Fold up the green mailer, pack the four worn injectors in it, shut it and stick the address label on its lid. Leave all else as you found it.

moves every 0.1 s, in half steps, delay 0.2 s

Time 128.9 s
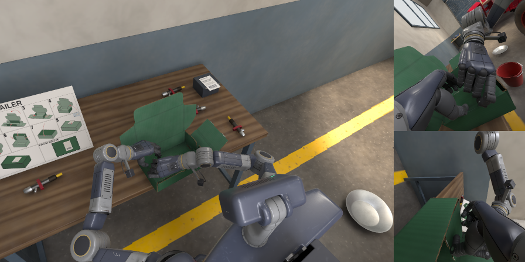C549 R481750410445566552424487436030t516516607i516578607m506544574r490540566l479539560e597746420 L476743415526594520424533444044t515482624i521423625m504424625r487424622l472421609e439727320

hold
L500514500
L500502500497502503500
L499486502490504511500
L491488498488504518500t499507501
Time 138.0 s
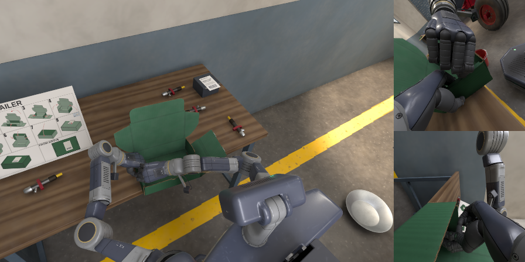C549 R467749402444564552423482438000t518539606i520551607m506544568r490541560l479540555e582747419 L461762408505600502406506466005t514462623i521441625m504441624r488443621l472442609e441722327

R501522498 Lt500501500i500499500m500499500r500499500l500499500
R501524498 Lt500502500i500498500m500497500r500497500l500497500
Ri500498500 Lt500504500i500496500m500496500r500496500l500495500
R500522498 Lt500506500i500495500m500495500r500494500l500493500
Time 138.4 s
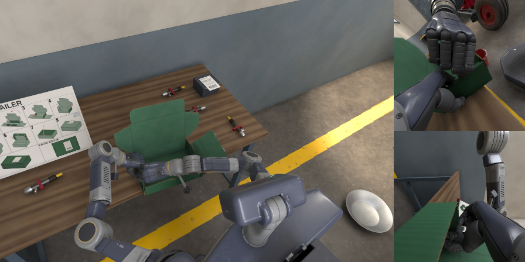C549 R467750403443564552423482438000t518540606i520551607m506544568r490541560l479540555e583747419 L461763408505600502406505466008t514463624i521440625m504440625r487441621l472442609e441722327

Lt501506501l500492500
Lt501505501r500496501
R500516498 Lm500499501
R501494498
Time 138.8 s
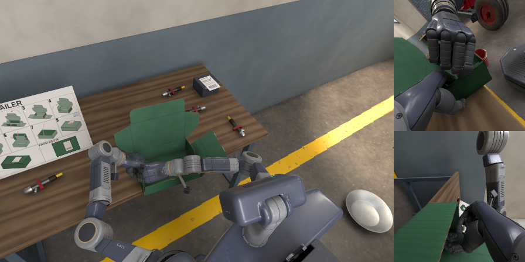C549 R467750402443564552423482438000t518540605i519551606m506544568r490541560l479540555e583747419 L461763408505600502406506466020t515470624i521435625m504435625r487435621l472433609e441722327

R508468500497502497500 Lt500501500l501500500
R535448507489506497500 L500498500
R565446512478510493500
R580456514471510493500
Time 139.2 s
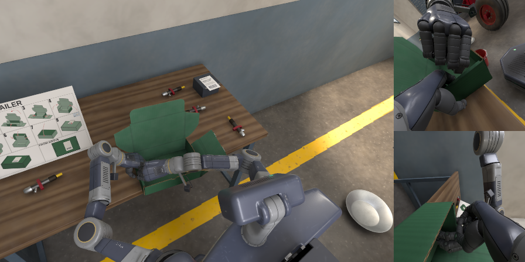C549 R470745403446568550422481441000t518540606i519551607m506544568r490541560l479540555e584743421 L461763409505600502406506466021t515471624i521435626m504435626r487434622l473432609e441722327

R583464516469510492500
R581468518469512492500e559488503
R581468516467512492500
R583468516467512492500
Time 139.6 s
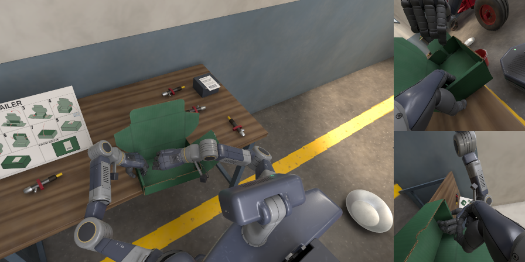C549 R488736407454581537416473453000t518540606i519551607m506544568r490541560l479540555e596741422 L461763409505600502406506466021t515471624i521435626m504435626r487434622l473432609e441722327

R581470516469512492500
R570474515473510491500
R555480513478508493500
R531488507
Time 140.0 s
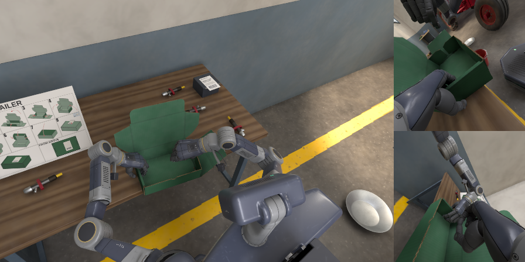C549 R506730410461590521411469467000t518540606i519551607m506544568r490541560l479540555e607740421 L461763409505600502406506466021t515471624i521435626m504435626r487434622l473432609e441722327

hold
R501500498500500498500
Rt500501499
L501494498
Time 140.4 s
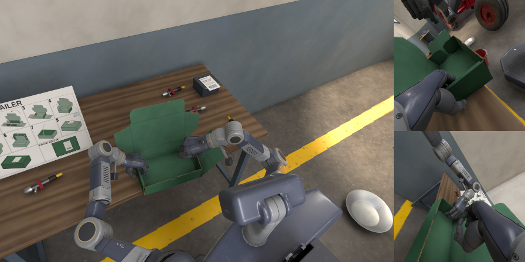C549 R510729411463591516410469470000t518540606i519551607m506544568r490541560l479540555e609740420 L461763409505600502406506466021t515471624i521435626m504435626r487434622l473432609e441722327

L501470498
L501444498
L501422498
L501410498e501452512
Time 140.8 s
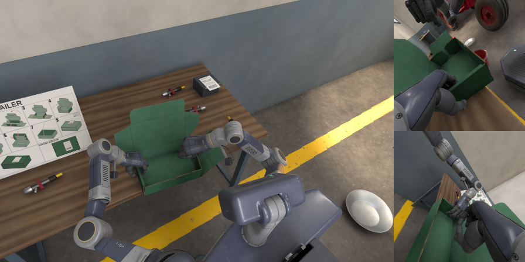C549 R510729411463592516410469470000t517539605i519551607m506544568r490541560l479540555e609740420 L461756409505600502406506466021t515471624i521435626m504435626r487434622l473432609e441719327

L501418498e502448514
L501434498e503460514
L501464498
hold
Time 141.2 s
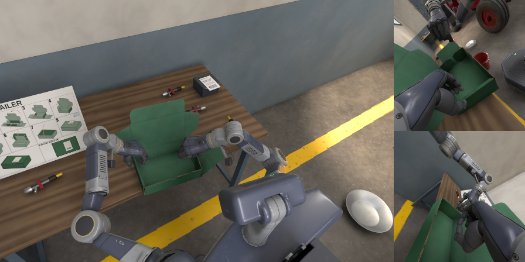C549 R510729411463592516410469470000t517539605i519551607m506544568r490541560l479540555e609740420 L461739408505600502406505466021t515471624i521435626m504435626r487434622l473432609e441710329

R500498498 L500500498
hold
Rt500502500
Rt500498504i499504506m500499504r500500501
Rt500485515i497521517m499500522r500495510l501497504
Rt499466519i498539519m498525549r499505540l502497525
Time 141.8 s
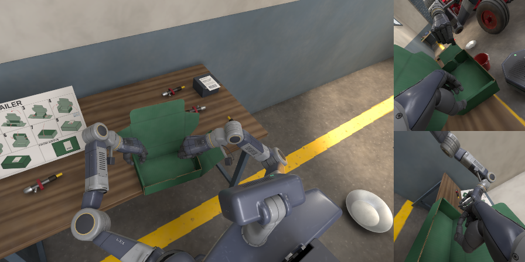C549 R510729411463592516410469470000t517539607i519552609m506544569r490541560l479540555e609740420 L461738409505600502406506466021t515471624i521435626m504435626r487434622l473432609e441709329

Rt496458514i500542511m498551552r495544560l499517548
Rt500467504i503533499m499560533r497570548l492553547 L501498498
Rt499482499i504518497l490564524
Rt500490498i503509498m500520500l495544502
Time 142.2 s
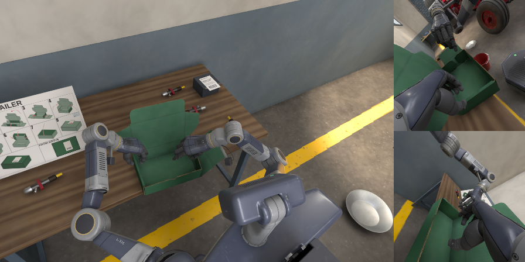C549 R510729411463592516410469470079t515498625i518598626m504586626r486574622l477554603e609740420 L461738409505600502406506466021t515471624i521435626m504435626r487434622l473432609e441709329

Ri502505499r501509498l499519494
Rl501509495
Rl500506497
Rl500504498 Lt500505501i499494501m500503497r500501499
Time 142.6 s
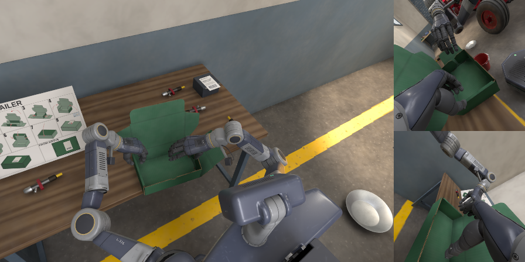C549 R510729411463592516410469470096t515488623i521606624m504606626r487606622l472601604e609740420 L461738409505600502406506466021t515471624i521435626m504435626r487434622l473432609e441709329

Lt500517502i498481502m500515486r501511493l501505498
Lt500530501i496468500m501521468r502525473l505520488
Lt500533498i495469498m502517456r502524458l507529468
Lt500526496i496478496m502508468r502513458l505522458
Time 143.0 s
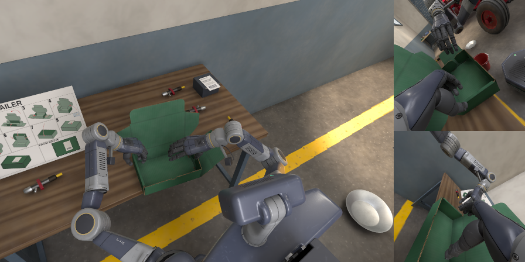C549 R510729411463592516410469470096t515488623i521606624m504606626r487607621l472605602e609740420 L461738409505600502406506466038t515487627i519417628m505450610r488447613l475440606e441709329

Lm501500482r501502471l501509467
Lm500499493r500500490l500500481
Lr500500498l500500495
Lr500500498l501500498
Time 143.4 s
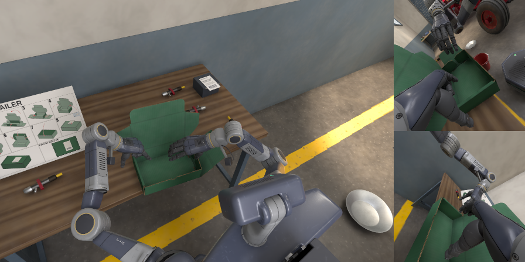C549 R510729411463592516410469470096t515488623i521606624m504606626r487607621l472605602e609740420 L461738409505600502406506466069t515512623i515398625m506456576r490461569l479462564e441709329

Lr500500498l500500498
Lr500500498l500499498
Lr500499499
Lr500499499
hold
Lr500500499
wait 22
R525498510496502501500t500502501i500495502m500498500r500497500l500498501e522504490 L519502503499498502500t500494502i499503501
R550496524490502502500t500510501i500485501m500489499r500489500l500492504e540514477 L540504510499496502500t500484502i499511501
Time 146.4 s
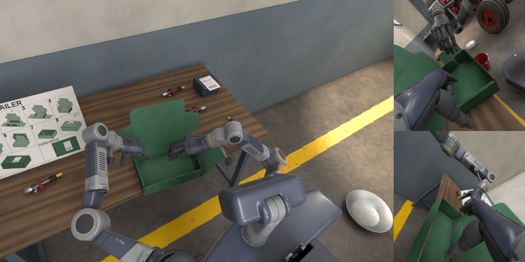C549 R510729411463592516410469470096t515488623i521606624m504606626r487607621l472605602e609740420 L461738409505600502406506466070t515512623i515398625m506456574r490460566l479461560e441709329

R571494535488504503500t500511501i500484501m500489500r500488500l500492504e548522469 L558504516499494502500t501483499i500511501
R581494543486504502500t500513501m500488500r500488500e549524465 L567506518499492504500t500488497i500509498
R586494544484504502500i500490499m500488500r500488500l500495503e544522464 L571510519499490504500t500492492i500508491
R586494544484504502500i500488500m500488500r500488500l500488503e539518465 L567516520499490504500t500489484i500510484
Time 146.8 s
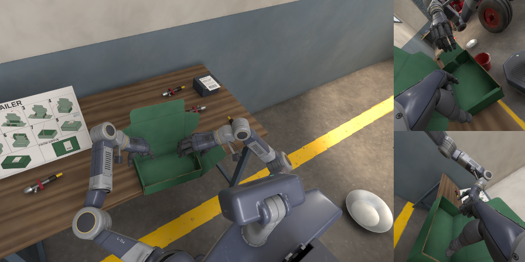C549 R522728417462592511409466475082t515496624i521591626m504596625r487596621l472597606e620744414 L470739412503600501407503462049t515497624i515409626m506456574r490460566l479461560e442709331

R586496544484504502500t500503498i500487500m500488500r500488500l501483503e536512470 L556534517499492502500t501490486i501510484
R585498542484504502500t500507499i500488500m500488500r500488500l501488501 L540554510500492502500t501489490i502510490
R585502540487506505500t500510500i500488500m500488500r500488500l500494499 L524566506500492500500t501490496i502510496
R586508538490506509500t500511500i500488500m500488500r500488500l499493499 L513570503500494500500t501490498i501510499
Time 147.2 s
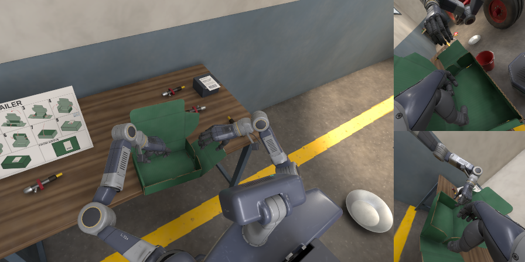C549 R541728427460592500410461482060t515505625i521577625m504582625r487581622l473582611e628748406 L484745416500600500410500456030t516484609i516422609m506456574r490460566l479461560e444713334

R588518535491504515500t500511500i500489500m500488500r500488500l500490500e518526458 L506572499502496500500t501490499i501511500e500538494
R587526531492502518500t500511500i500495500m500489500r500490500l500489500e513532453 L501568498502498500500i501505500e500534492
R585536526495502522500t500511500i500496500m500495500r500495500l500490500e504538451 L500556498i501505500e503528495
R578548521498504523500t500512500m500496500r500497500l500495500e496542452 L500544498t500501501i500501500
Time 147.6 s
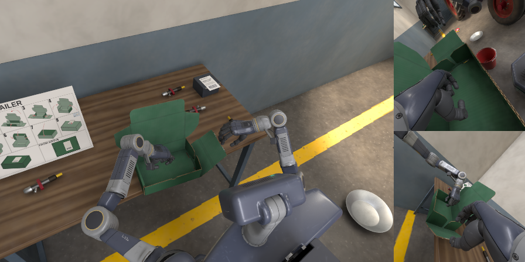C549 R560730435451587495414451489032t515518625i521563625m504566626r487566622l472572609e632755396 L487761417500600500412500452012t517473606i517434608m506456574r490460566l479461560e445721333

R551566514498502523500t500503499i500497499l500496500e481548451 L500532498t500501499i501507498m500500499r500500499l500500498
R522582505498500523500t501514496i499492497m500494498e467552453 L500522498t500501500i500501500m501500500r500499500l500500499
R503578497497500519500t500503500i500499500m500499500e466546457 L500516498t500497499i500504499m500500499
R494560493498500515500t501511497i500496499m500498499 L499518496t501493498i501505498m500500497r500500497l500499498
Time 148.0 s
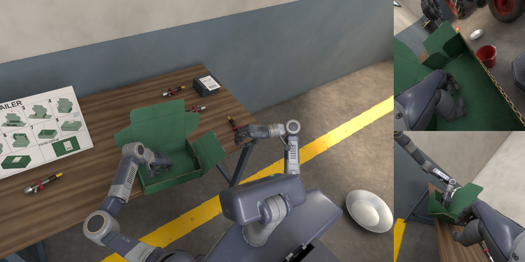C549 R574743440435576493425435492017t515528624i521560625m504561625r487562622l472564610e628766385 L487770417500600500412500452009t517471606i518439607m506456574r490460566l479461559e445725333

R493534496t501517495i500493498m500496499 L499520496r500500497l501500497
Rt500499500i500502500m500501500 Lm500500497l501499497
Rt500502500i500501500m500500499 Li500500502m500500497r500500497l501499498
Rt499490504i500506502m500504501 Lt500500502i499498503m500500497l500500498
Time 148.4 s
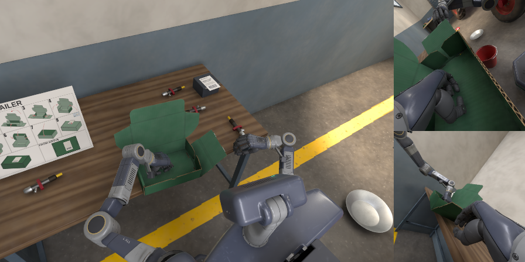C549 R573754439428569493431428493000t516543621i521554623m504557624r487562622l472563610e624770380 L487771417500600501412501452001t518466603i519443604m506456571r490460563l479460557e445726333

Lt500502502i499497503m500500497r500500497l500500498
Lm500500497l500500498
Lt500503503i499496504m500500499r499499499l500499499
R498498500i500501500 Lm500500501r499499501l500500501
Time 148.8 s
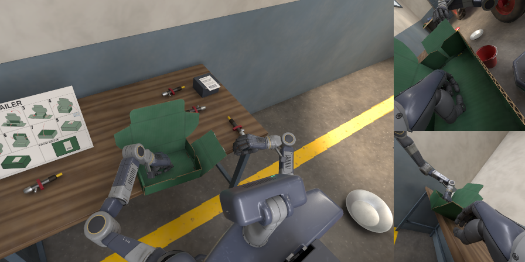C549 R573754439429570493431428493011t515534624i521560625m504560625r487562622l472563610e624770381 L487771417501600501412501452000t518464603i519443604m506456567r490460560l479460554e445726333

Lt500503503m500500503l500501502
Lt500504503m500500503r500500502l501501503
R500498498 Lm500500503r500500502
Li499495504m500500503r500500502
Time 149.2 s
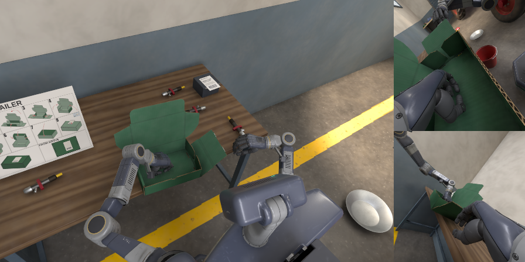C549 R573754439429570492431428493013t515533625i521561625m504560625r487562622l472563610e624770381 L487771417501600501412501452000t518464603i519443604m506456569r490459562l479460556e445726333

R491508496t500506499i500495500m500496500r500495500l500494500 Lr500500502l500500502
R478528493 Lm500500502
R466540490500498500500t500506500i500495500m500496500r500495500l500494500
R456538491t500504500i500495500m500495500r500494500l500494500
R448526491500496500500t500503500i500495500r500495500 Lr500500501
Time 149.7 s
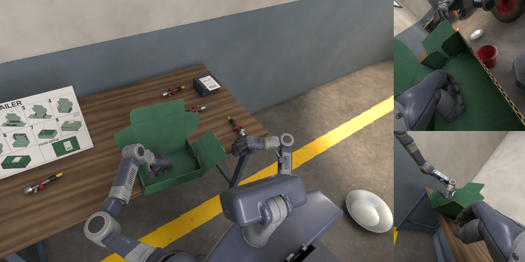C549 R570758438429570492431428493005t515537624i521557625m504557625r487557622l472558610e621773379 L487771417501600501412501452000t518464603i519442604m506457572r490459564l479460558e445726333

R444514490500496500500t500504500i500495500m500495500r500495500
R440506491500496500500t500504499i500497499m500499500e488506501 Lm500500501
R438502491502494500500t502516494i499491496m500496498e491502504
R438502491t504529486i499483492m500493496e487502507
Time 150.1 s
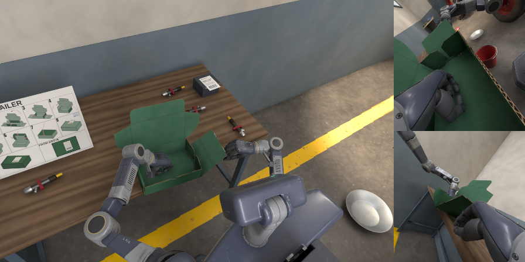C549 R558763436429570490431428491000t515541625i521552626m504552625r487552622l472553610e617775378 L487771417501600501412501452000t518464603i519442604m506457572r490459565l479460558e445726333

R440502491500496502500t503522491i499487495m500494498
R448496491499494502500t502511495i501492497m500498499
R459486492499494502500t502501499i504496499m501500500
R469478493499496504500t501499499i501497499
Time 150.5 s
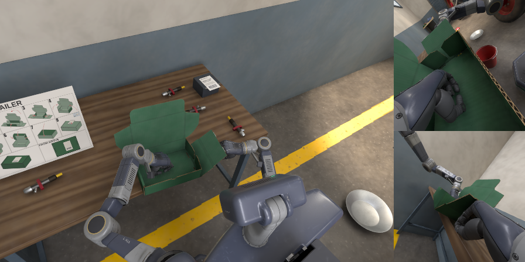C549 R545764435429569487432428488000t513546623i519553626m503551625r487551622l472553610e614775380 L487771417501600501412501452000t518464603i519442604m506457573r490459565l479460558e445726333

R476472494499496504500
R484476496501498504500
R493490498500498502500
hold
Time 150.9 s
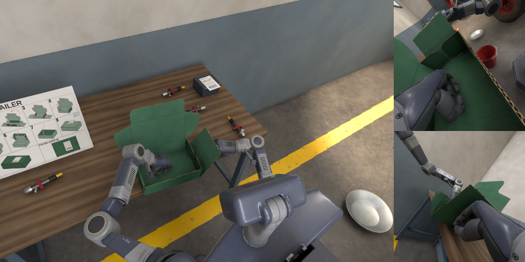C549 R538759433428567484434426486000t514542623i521552626m504551624r487551622l472553610e613774383 L487771417501600501412501452000t518464603i519442604m506457573r490459565l479460558e445726333

R500500498
hold
R493494498500500502500t500499500i500501500m499503501r500503500l500503500
R483484496499500504500t500486502i501514502m499509501r500512501l498512502
R478482495500500506500t500472502i502527502m500528502r500524501l500526501
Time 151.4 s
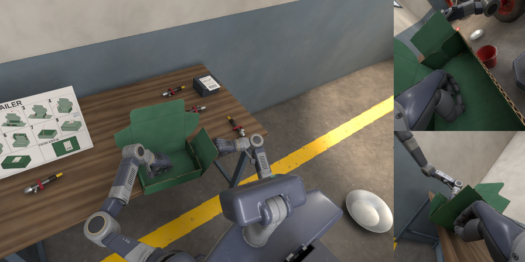C549 R538758433427567484435426486000t514542623i521552626m504551624r487551622l472553610e613774383 L487771417501600501412501452000t518464603i519442604m506457573r490459565l479460558e445726333

R484488496500500506500t500469501i499527500m499531500r500526500l501524500
R491492496498500507500i499517499m500527499l502520498
R491492498498502507500i499515497m500511499r500511499l501512498
R491492496500502506500t501497500i499511498r500507499
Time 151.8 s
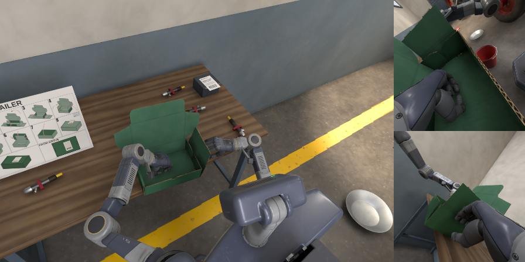C549 R534755432424563483438423486047t514515625i522576627m503579626r487575623l472578611e611775383 L487771417501600501412501452000t518464603i519442604m506457573r490459565l479460558e445726333

R490492494500500506500i499510498
R493492496498500507500
R493492498498500507500
R493492498500500506500
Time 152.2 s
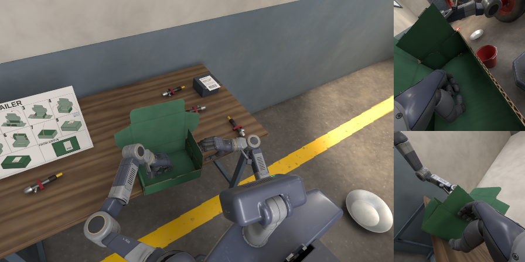C549 R532753432421559483442419488062t515509625i520587624m504585625r487584621l472587609e610775382 L487771417501600501412501452000t518464603i519442604m506457573r490459565l479460558e445726333

R493492496500500506500i500502500
R490490494500500506500
R486486493500500506500i501501501
R485486491498500507500
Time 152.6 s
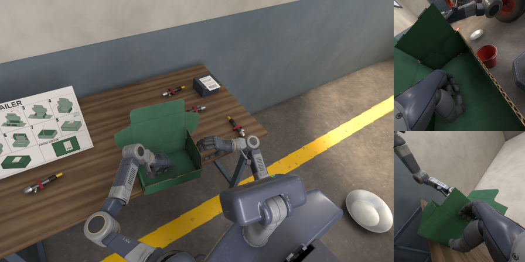C549 R531751432418555482447416489062t515509625i520586624m504585625r487585621l472587609e609776381 L487771417501600501412501452000t518464603i519442604m506457573r490459565l479460558e445726333

R485488491497498505500
R482488492499498504500
R479488491500500502500
R477488490
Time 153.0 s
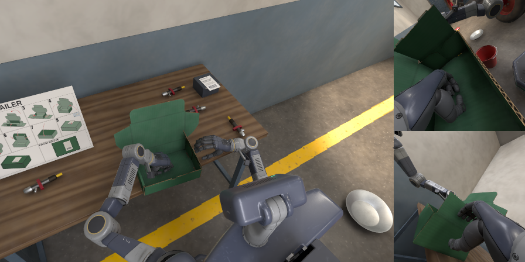C549 R528748430416550481451414489061t515509625i521584625m504585625r487585621l472587609e608776381 L487771417501600501412501452000t518464603i519442604m506457573r490459565l479460558e445726333

R476488488i501503501e503496505
R479492489
R484494494
R490496494i501500500
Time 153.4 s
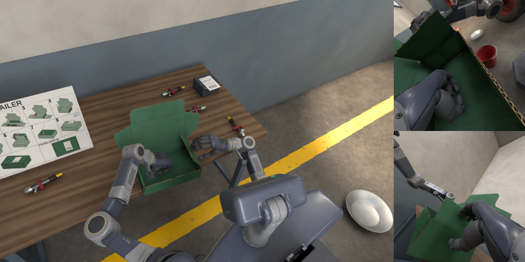C549 R524745429415550481452413490062t515509625i521586626m504585625r487585621l472587609e608776382 L487771417501600501412501452000t518464603i519442604m506457573r490459565l479460558e445726333

hold
Ri500499500
Ri500499500
hold
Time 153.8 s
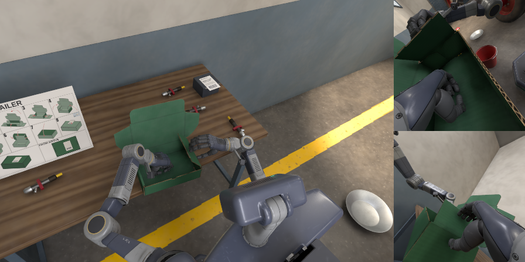C549 R523745428415550481452413490062t515509625i521586626m504585625r487585621l472587609e608776382 L487771417501600501412501452000t518464603i519442604m506457573r490459565l479460558e445726333

R494504500502498491500t500504500i500493500m500495500r500495500l500495500
R489508499506496476500i500491500
R487512499508494467500m500495500r500495500l500495500
R487516499509490465500t500504500i500496500m500496500r500497500l500497500
R490520501511488464500i500496500
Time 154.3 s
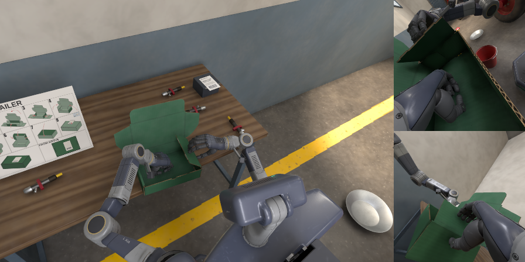C549 R521746428424562481440422485054t515512625i521582626m504580625r487580621l472582609e610773388 L487771417501600501412501452000t518464603i519442604m506457573r490459565l479460558e445726333

R491522498511488464500t500505499i500497499
R493522498511488464500t501519496i499489498m501492498
R493522496512486466500t501522496i499488498m501490498r500495500l500495500e505456552
R495518495509488473500t501512498i500493499m501493499
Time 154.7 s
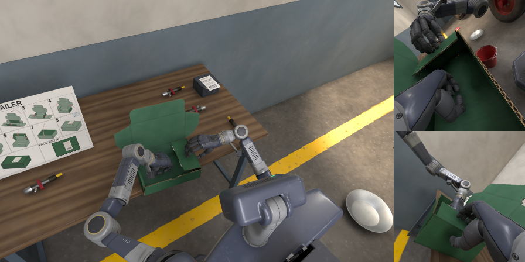C549 R520751428445582481423442473045t516519624i521578625m504580625r487578621l472580609e612764400 L487771417501600501412501452000t518464603i519442604m506457573r490459565l479460558e445726333

R495510495t500503500m500496500r500493500l500493500
Rt500496501i501499500m500498500
R495506495500500500500
Rt500499500r500499500
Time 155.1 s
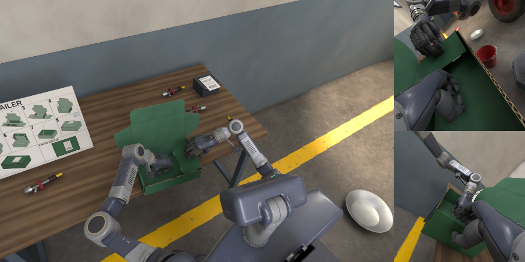C549 R521753428457588482418453467034t516525623i521574625m504575625r487572622l472573609e612759406 L487771417500600501412501452000t518464603i519442604m506457573r490459565l479460558e445726333

R497510495502498493500r500501500
R495518495509496479500t500502500m500500501
R495524495512496468500
R495524495514496465500
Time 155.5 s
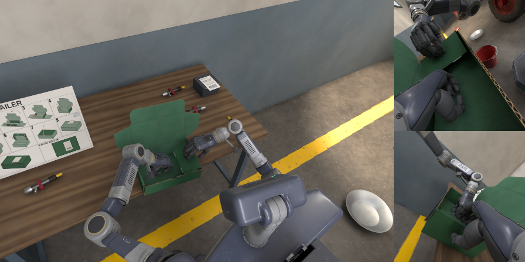C549 R520755428463592485416460464036t515523623i521574625m504574625r487572621l472572609e612757408 L487771417501600501412501452000t518464603i519442604m506457573r490459565l479460558e445726333

R497520495516494467500t500503500i500496500m500496500l500498500
R497516497516494467500t500503500e489454536
R497512497516496467500t500503500m500495499l500497500
R497510495516496467500t500504500i500496500r500499500
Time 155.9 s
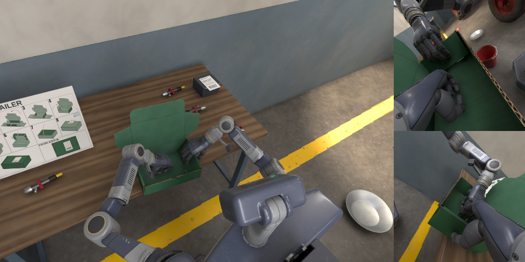C549 R520760427488599495410487457033t516525624i521572625m504573625r487573622l472571609e609748416 L487771417501600501412501452000t518464603i519442604m506457573r490459565l479460558e445726333

R495510495516496467500t500505499i499495499m500496499l501497500
R495512495516496467500t500506499i499495500m500496500
R495510497512496474500t500507498i500495499r500499500l500498500
R498506499505498488500t501508498i500495500m500497500l500498500
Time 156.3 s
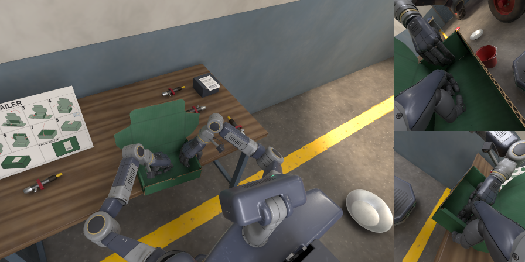C549 R520762427514599508412516455026t515527623i521569624m504568624r487572621l473568609e603738423 L487771417501600501412501452000t518464603i519442604m506457573r490459565l479460558e445726333

Rt500507499i500497500r500499500
Rt500504499i500499500m500499500
Rt500502500
R502506500503500497500t500511497i500495499m500497499r500498500 Lt500500501i500503502m500500499
R502508500506500490500t501516496i500493499m500496499 Lt501493498i501509498m500500497r500500498l500500498
